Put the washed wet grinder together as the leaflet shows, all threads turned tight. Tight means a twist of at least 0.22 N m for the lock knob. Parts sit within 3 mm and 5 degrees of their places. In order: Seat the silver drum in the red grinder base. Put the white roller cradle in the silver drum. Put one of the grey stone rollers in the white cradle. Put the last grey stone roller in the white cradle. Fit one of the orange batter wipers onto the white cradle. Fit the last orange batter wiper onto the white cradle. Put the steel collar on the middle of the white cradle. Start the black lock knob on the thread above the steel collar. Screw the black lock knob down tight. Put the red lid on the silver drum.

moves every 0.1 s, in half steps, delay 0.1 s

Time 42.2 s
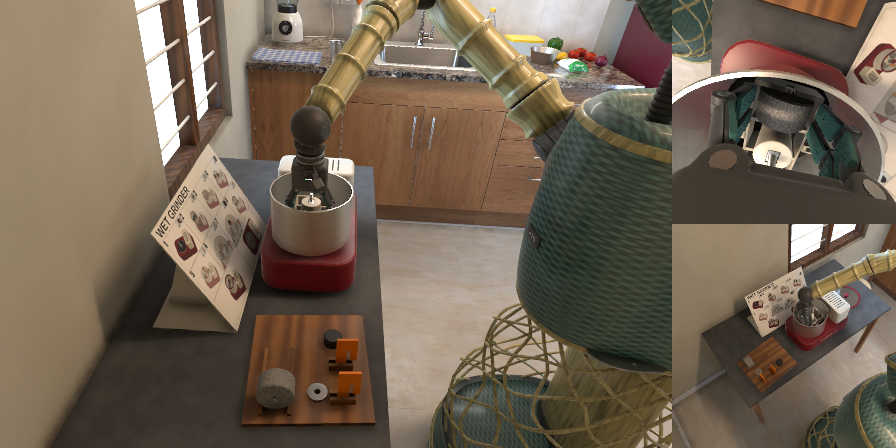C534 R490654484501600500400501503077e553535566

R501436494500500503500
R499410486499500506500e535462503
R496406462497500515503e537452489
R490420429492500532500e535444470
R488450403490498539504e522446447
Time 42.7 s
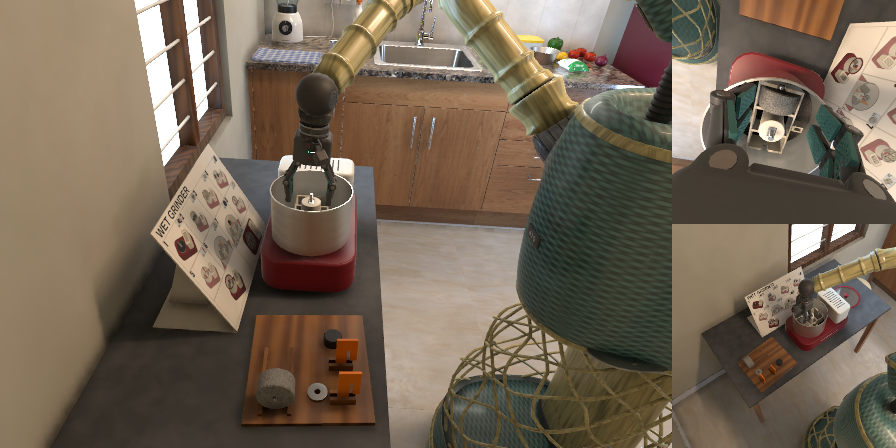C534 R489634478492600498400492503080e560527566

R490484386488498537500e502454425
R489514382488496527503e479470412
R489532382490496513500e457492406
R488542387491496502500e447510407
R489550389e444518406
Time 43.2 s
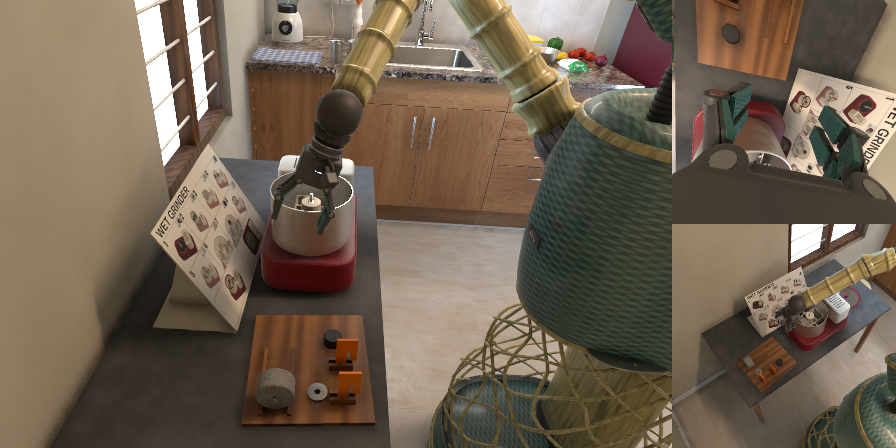C534 R486634448469594489405469503085e558517545

R491554391494496499503e445524404
R491554391494496499500
R491554391494496499500
R492558392493496501500
R491560395498496494500
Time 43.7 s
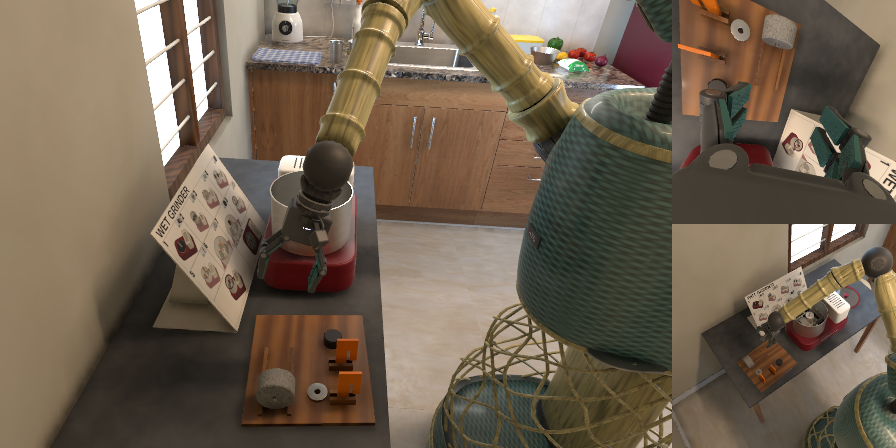C534 R483647421470594485405470501088e543524519

R493562397506496482500
R490566403516498472500
R492568412523498464500e441612399
R497562428521498466500e456602408
R501554453513500477500
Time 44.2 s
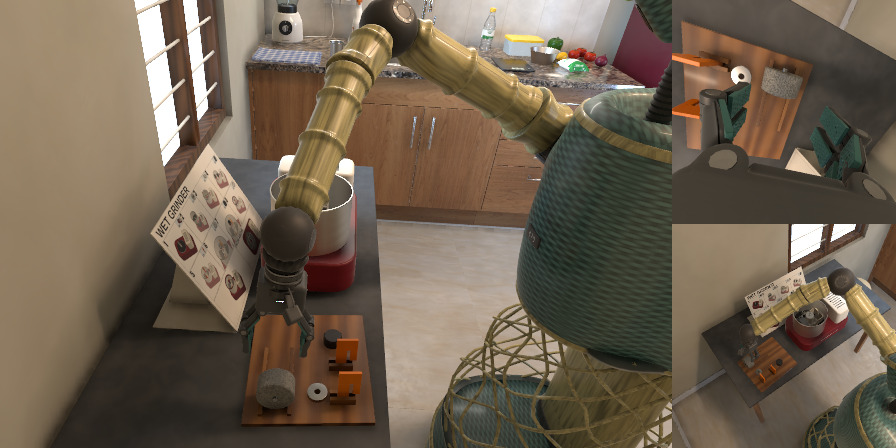C534 R480665392494600496400494496088e527547494

R500540477505500491500
R499524493
R500512500
R500506500
R500502500
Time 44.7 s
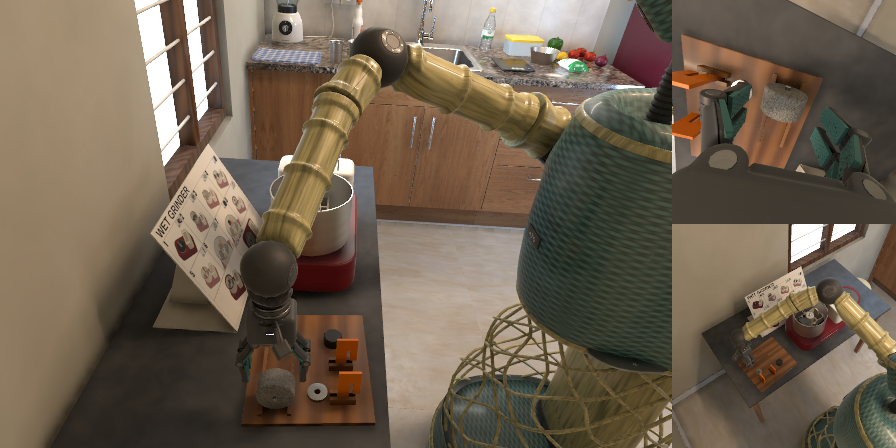C534 R480673387501600500400501496088e522559485

hold
hold
R500516500
R500532500
R500538500
R500532500
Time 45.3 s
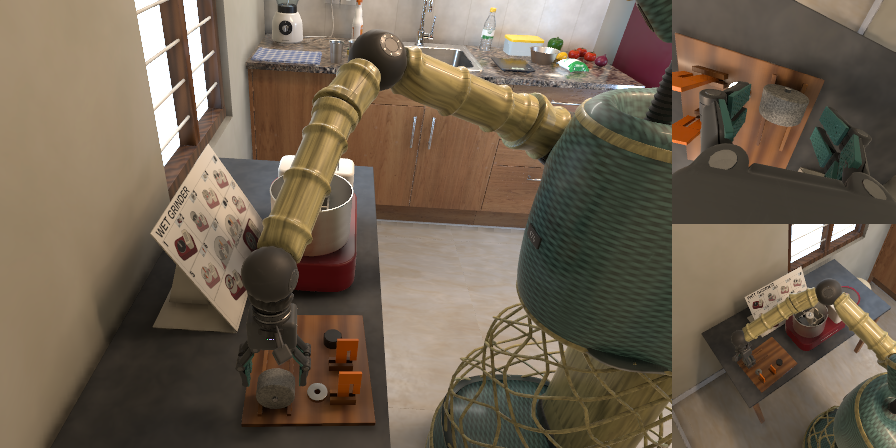C534 R480677387501600500400501496088e522562484

R502526499
R502518499
R500510500
hold
hold
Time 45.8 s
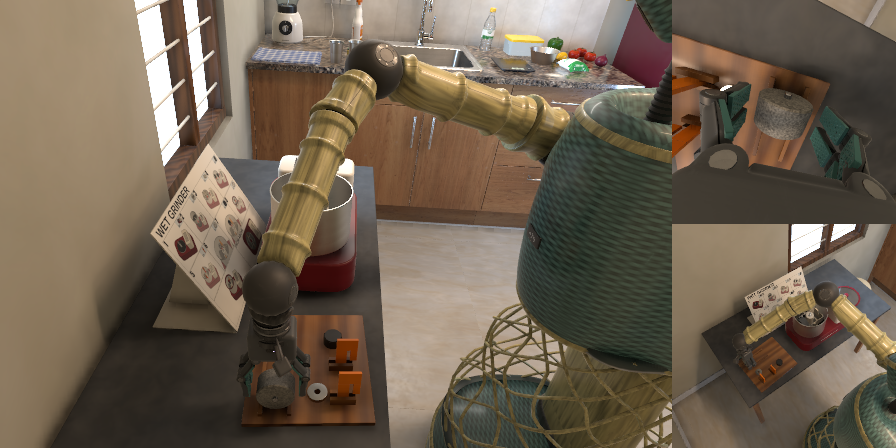C534 R480683387501600500400501496088e520565483

R500500500501500502460
R500500500501500502460
R503500500500500500460
R501500502500500500460
R500500500500500500490
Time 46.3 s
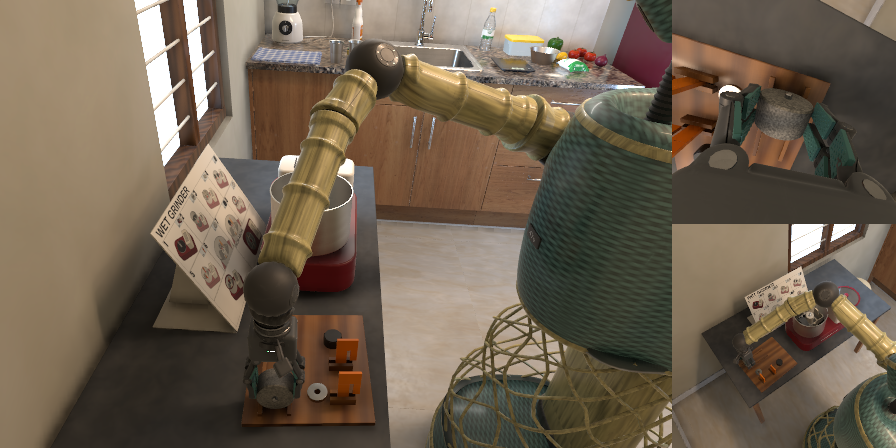C534 R480684387500600500400500496067e521565483

R500500500500500500490
R500500500500500500490
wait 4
R500484500e504488499
R500464500e508476504
R500436503e511464511
R501412507e514454522
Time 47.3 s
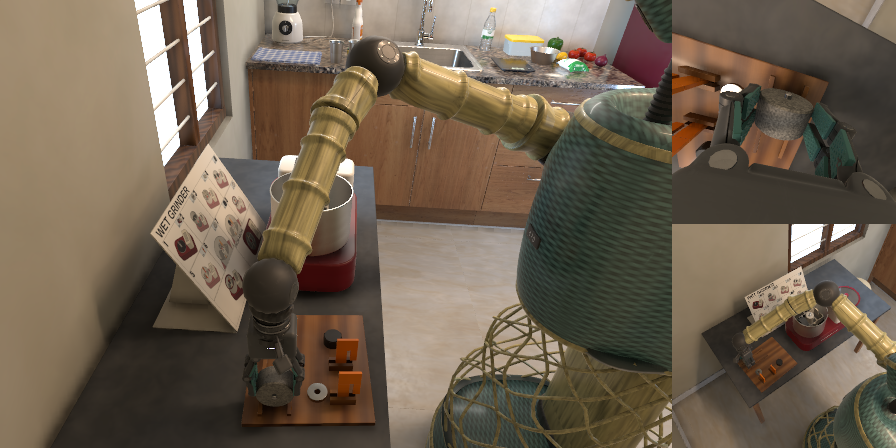C534 R480681387500600500400500496067e521563483

R502394516e519444534
R503390526e522438541
R505390539e524438550
R505394552e525440561
R506404566500502497500e527444570
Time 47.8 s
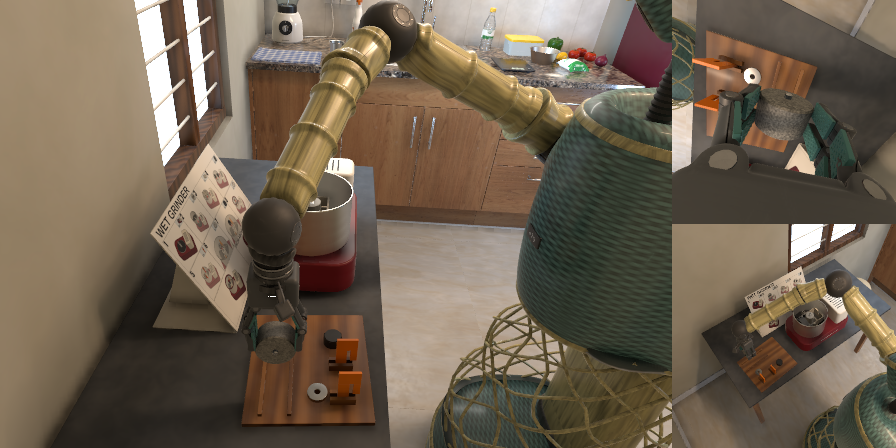C534 R480654393500600500400500496067e527547493

R505412578
R507426586500502500500
R508436595
R510446604502502499500
R508456608502502499500e536470594
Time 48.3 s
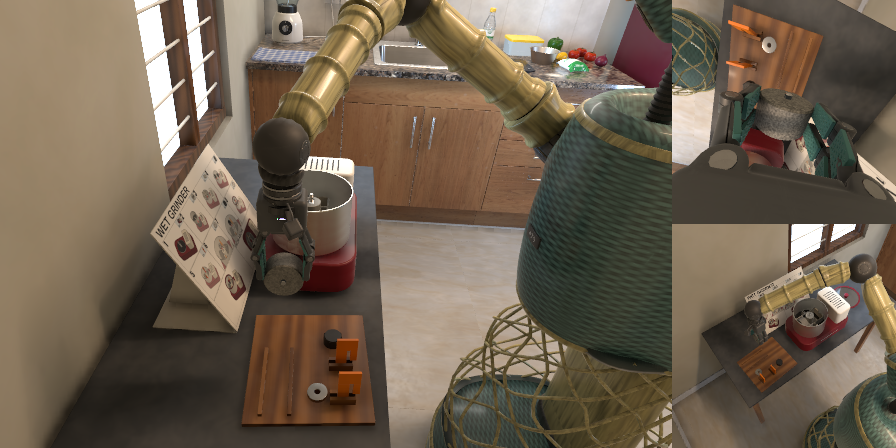C534 R482634412500600500400500498067e535534515

R507466609e537476593
R509470609500502500500e537484596
R510476614e539490599
R509482615502502499500e541494595
R509486615502502499500
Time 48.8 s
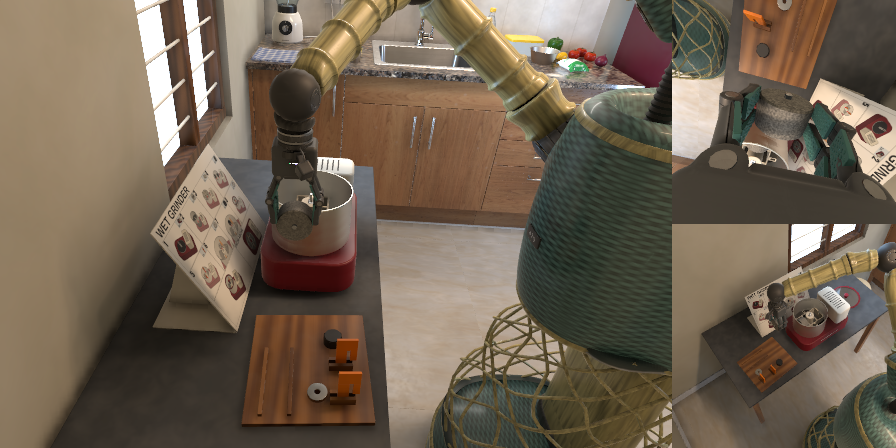C534 R485623445500600500400500499067e546528542

R510490614
R510494617502502499500
R510498617
R509504612500502500500
R509510612
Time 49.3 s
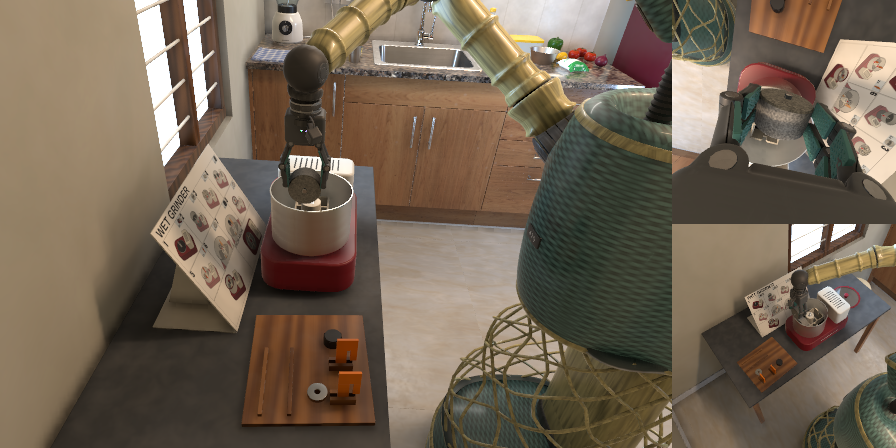C534 R488621476501600500400501501067e558531568

R511526611502502499500e546524575
R507540603
R506554579
R505564555
R502558529503502500500
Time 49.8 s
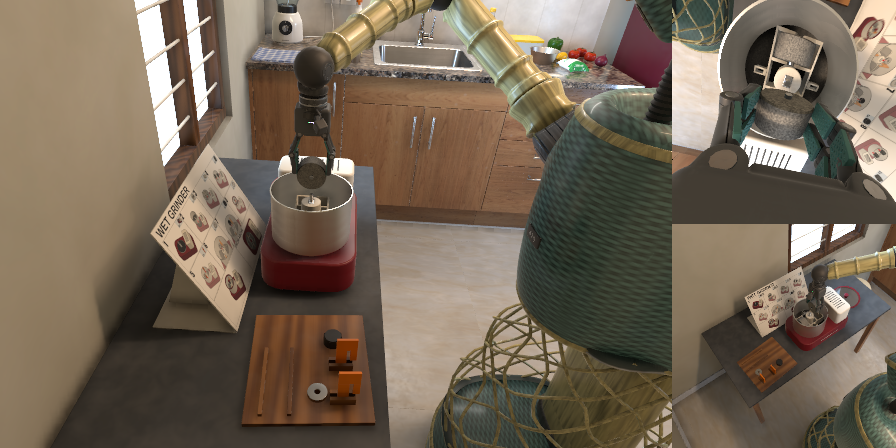C534 R491630504501600500400501502067e570539588

R500542510
R503522500
R503510498
R502502499
hold
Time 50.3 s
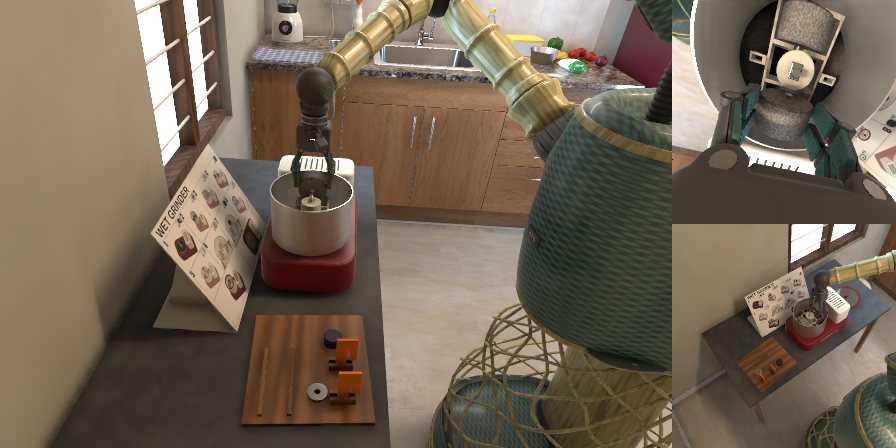C534 R491641508501600501400501503067e569543590

hold
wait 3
R500496497
hold
hold
hold
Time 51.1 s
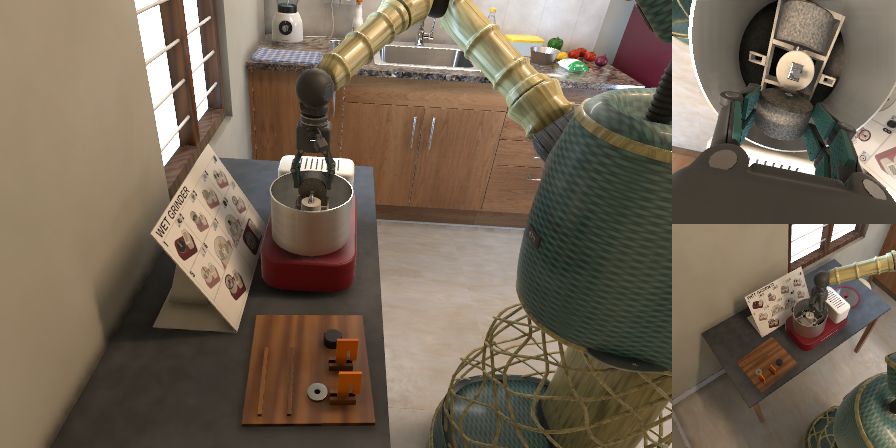C534 R491641508501600501400501503067e568543590

R500506500
R500516497498500501500
R500524497
R502528499
R502530499
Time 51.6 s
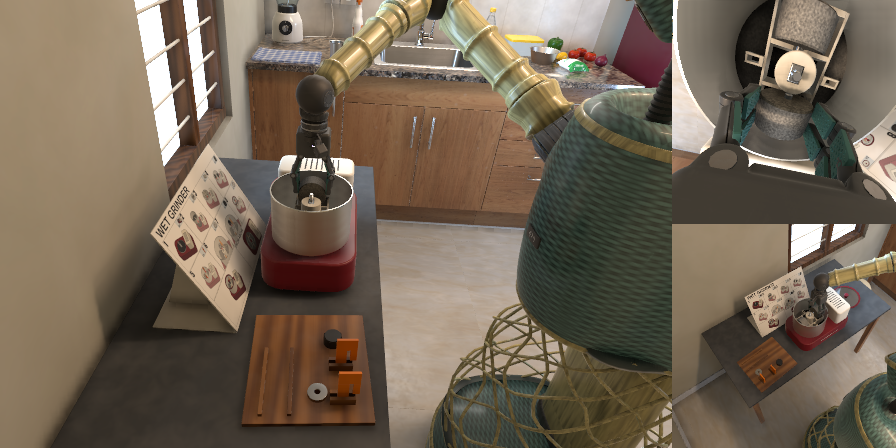C534 R491646508500600500400500503067e567545590

R500526500
R502520499
R503514498
R503510500
R503508500
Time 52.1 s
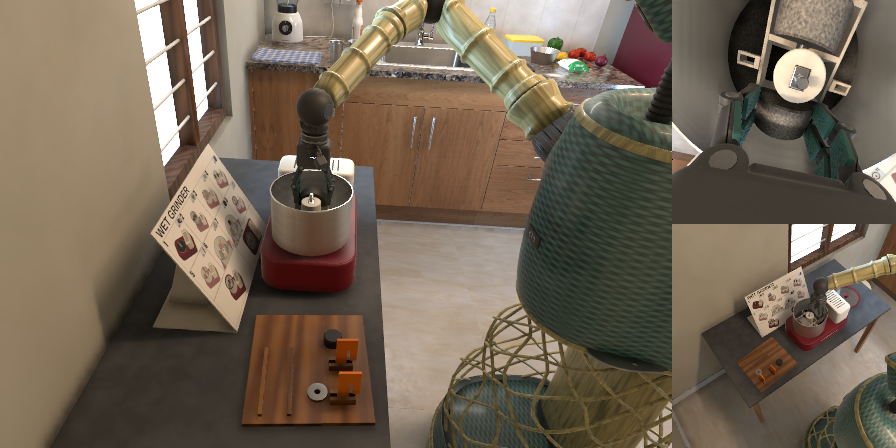C534 R491653507500600500400500503067e565547590

hold
R500500497500500500510
R500498497
hold
hold
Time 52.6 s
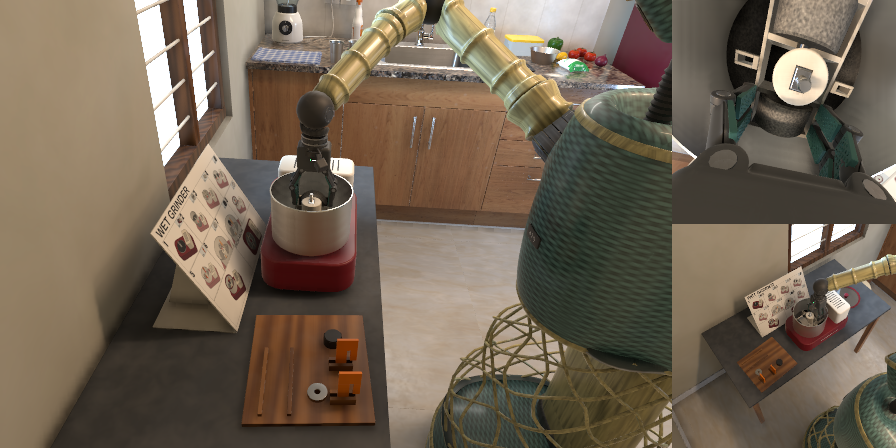C534 R491654507500600500400500503078e564548590

R500500500500500500487
hold
hold
hold
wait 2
R500500500502500499512
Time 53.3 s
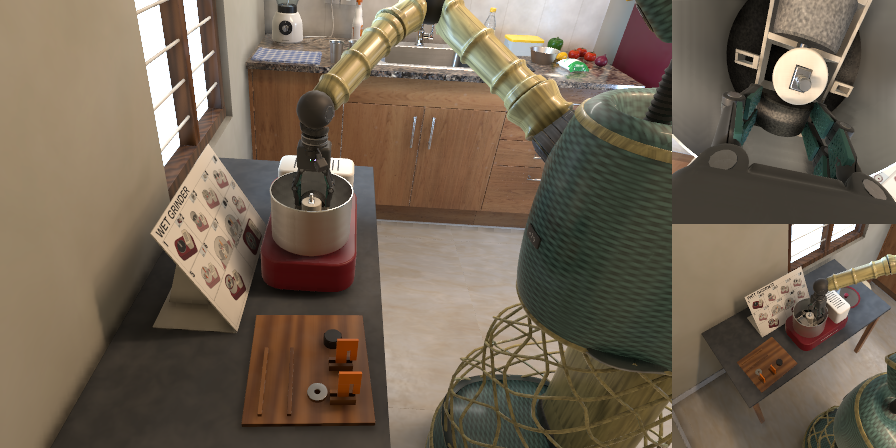C534 R491654508500600500400500503064e564548590

hold
hold
hold
R502486499
R502464499
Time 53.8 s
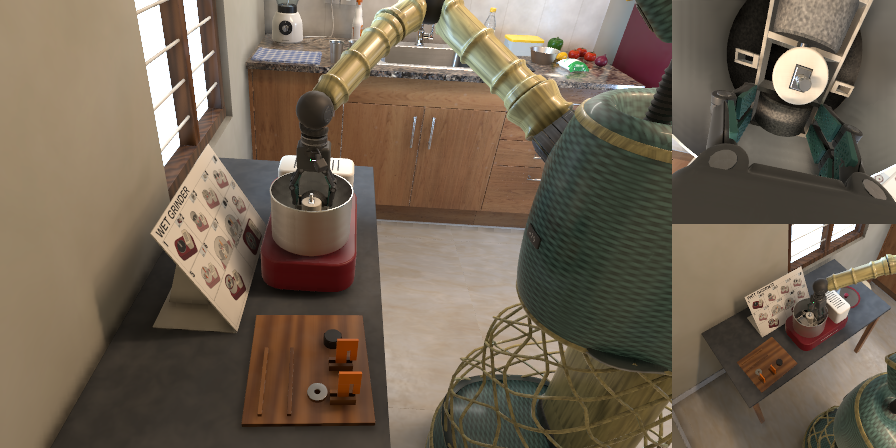C534 R491654508501600500400501503077e564547590

R502438493500496503500
R504418479499490506500
R511416456501482514492
R518428425501472527500
R523448403499466534481
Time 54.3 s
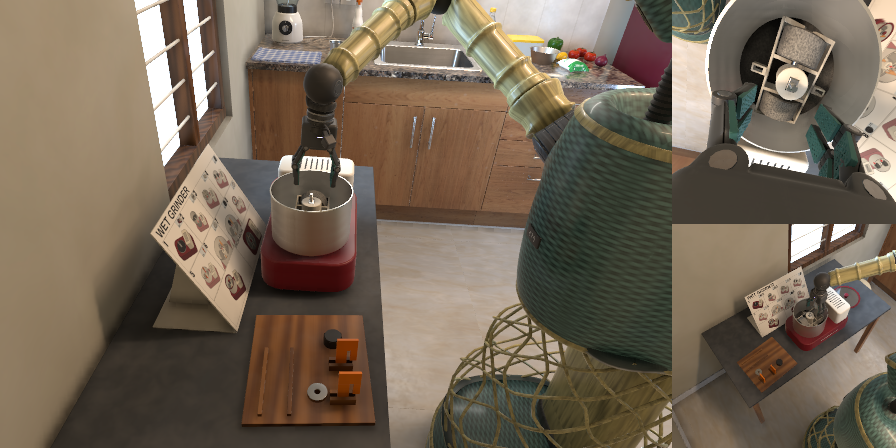C534 R493635501492600500401492493071e570541590

R525468392500460536500
R525486386501456527487
R528496384502454516500
R528504387506452508488
R530512385508448504500
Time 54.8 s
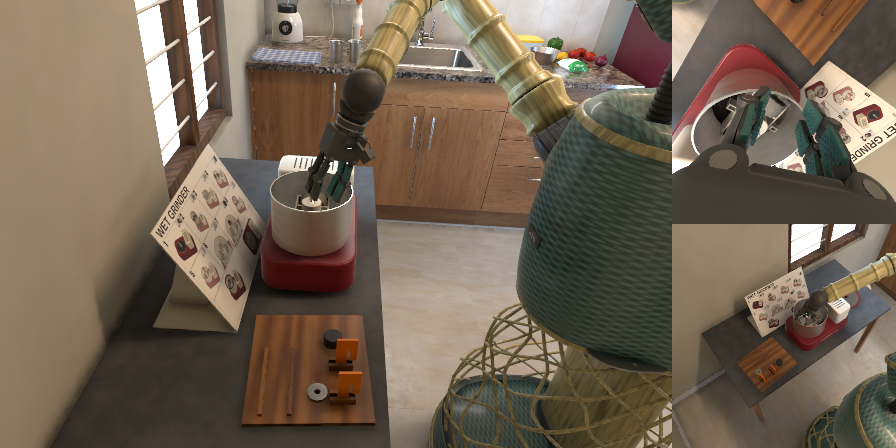C534 R499629471469595494416470455041e567531578

R530518385507446502494
R528520387507448502500
R528526389508448504500
R528532389507448505500
R526542393507450505500
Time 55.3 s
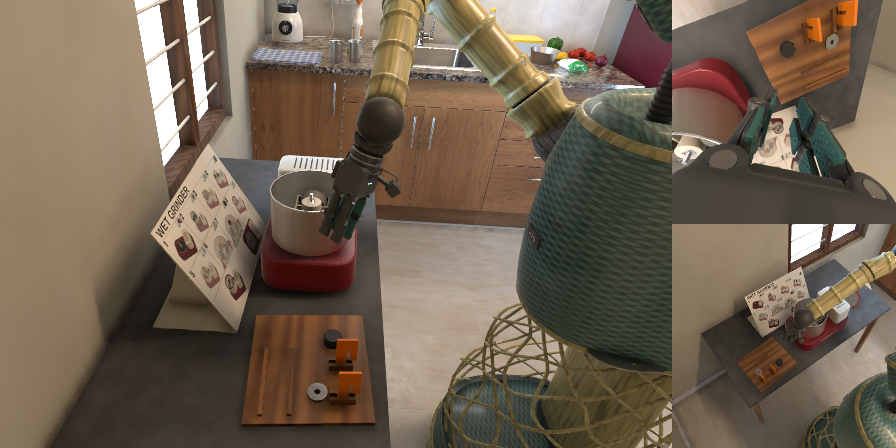C534 R507635440471595487449473418028e552529556

R525552399508452504500
R524564407512454496500
R523578416519456482500
R518588435523462472500
R514594456524468469500
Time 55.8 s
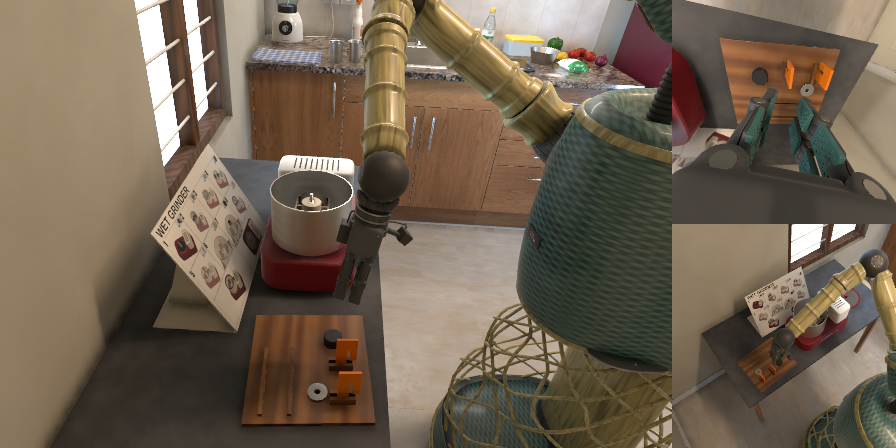C534 R513652414484598490488488402028e535537530

R509582475519476475500
R504562489510484487500
R505542496503492495500
R502524499502498499500
R500510500
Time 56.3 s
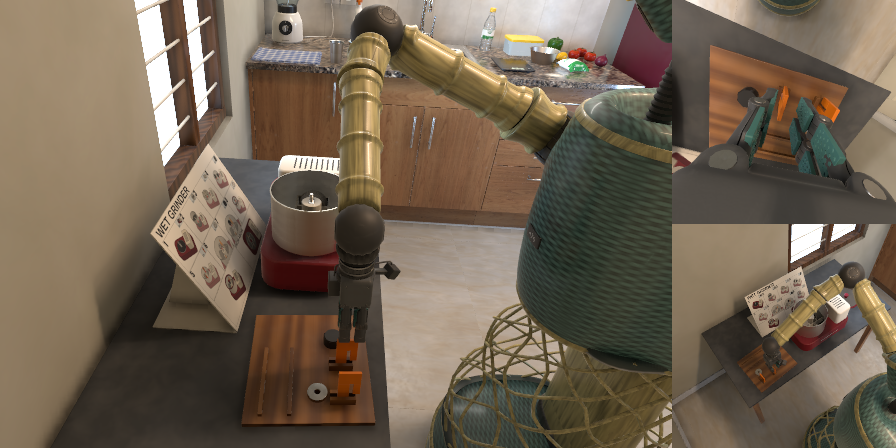C534 R515669410501600500503500400028e523555516

R500504500
R500502500
hold
hold
hold
hold
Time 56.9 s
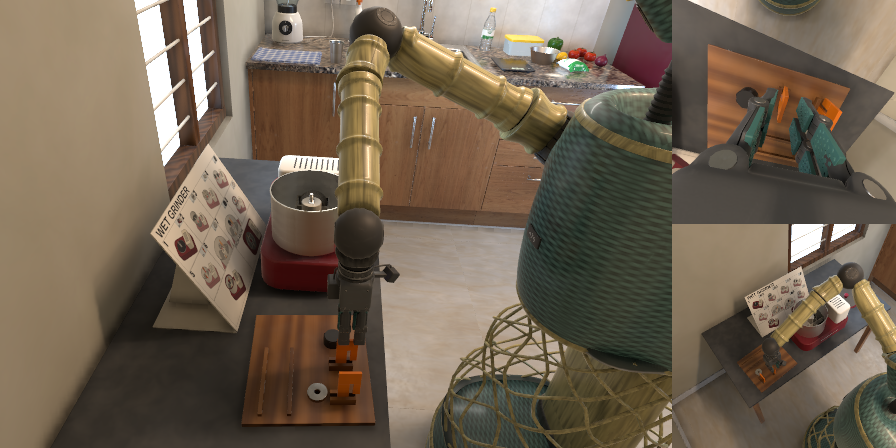C534 R515671410501600501503501400028e523556515

hold
R501500502
hold
R500500500
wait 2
R500514500500498500500
R500526500501498502500
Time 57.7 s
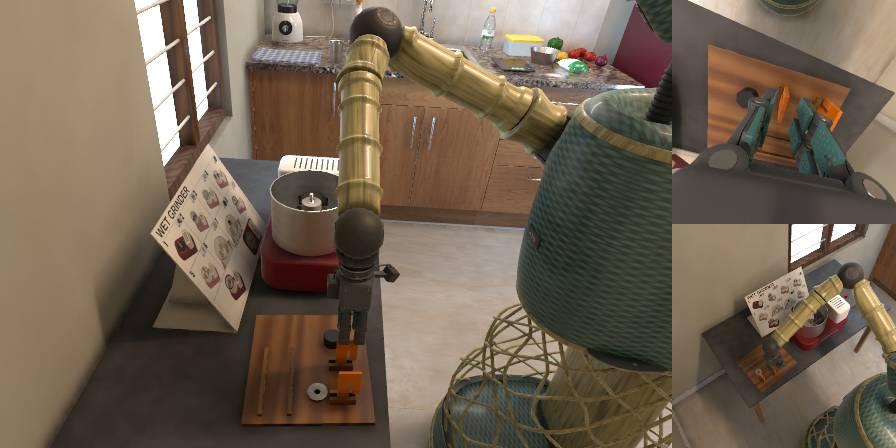C534 R515671410501600501504501400028e523556515

R500528500501498502500
R500524500
R500520500
R500516500
R500508500
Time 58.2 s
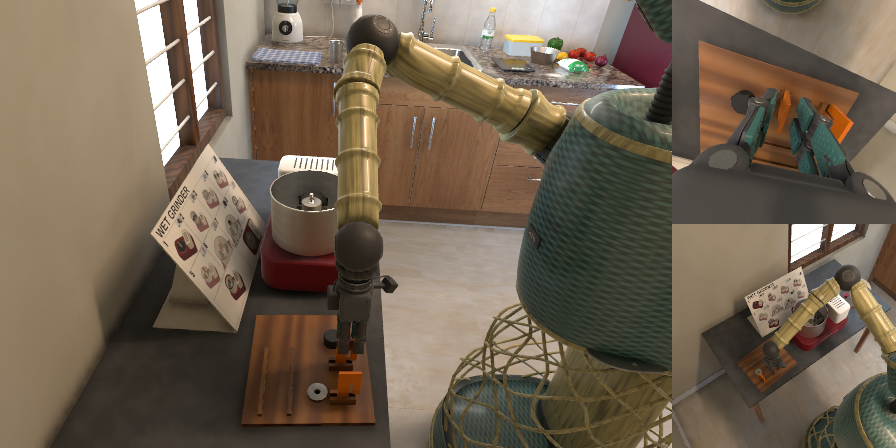C534 R515678410500600501505501400028e521559513

hold
hold
R500500500500500500472
hold
hold
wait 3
